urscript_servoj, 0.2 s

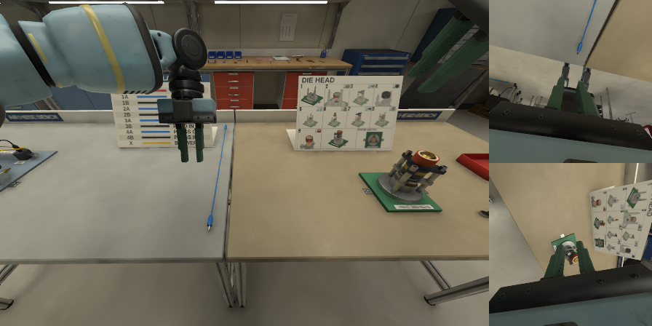R joints 160 49 -85 103 101 -108 -35, 476 -277 367, 40 -9 -91, 91 1 41, 23. L joints 147 15 -115 66 142 -106 47, 503 112 197, -50 -1 -87, 0 -100 1, 23. Torso joints 367. Base. Head -1 41. Camera 212 -2 427, 76 -1 -65, -1 -100 0
servoj([2.7985, 0.8626, -1.4908, 1.7997, 1.7708, -1.8922, -0.6191]) # right
rq_move(202) # right
servoj([2.5630, 0.2618, -2.0075, 1.1606, 2.4869, -1.8586, 0.8220]) # left
rq_move(202) # left
set_torso([0.367])
set_base([0.000, 0.000, 0.0000])
set_head([-0.0142, 0.7112])

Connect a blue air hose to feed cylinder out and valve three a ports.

servoj([2.7985, 0.8605, -1.4912, 1.7988, 1.7707, -1.8925, -0.6182]) # right
servoj([2.5628, 0.2633, -2.0076, 1.1609, 2.4867, -1.8582, 0.8210]) # left
set_base([-0.005, -0.010, -0.0100])
